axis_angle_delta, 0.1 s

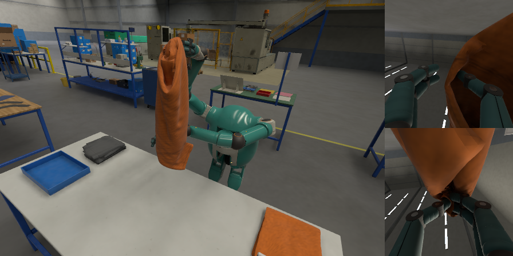R 612 -110 873, 98 4 18, -5 100 5, 0, tips 0 -5 141, 12 9 145, -12 8 145. L 631 -210 395, 98 -18 0, 18 98 -1, 34, tips 0 25 145, 12 -27 146, -12 -25 146. Base. Camera 1249 334 909, -78 -43 -45, -50 86 5

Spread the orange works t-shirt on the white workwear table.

right position: 0.0 0.0 0.0; rotation: 0.30 -0.95 -0.10 0.1; thumb: 0.0 2.0 -1.2; index: 0.0 -2.1 -1.0; middle: 0.0 -1.9 -1.0
left position: 0.0 0.0 0.0; gripper: 2.9; thumb: 0.0 -0.4 0.0; index: 0.0 0.5 -0.1; middle: 0.0 0.4 -0.1
base: 0.0 0.0 0.0
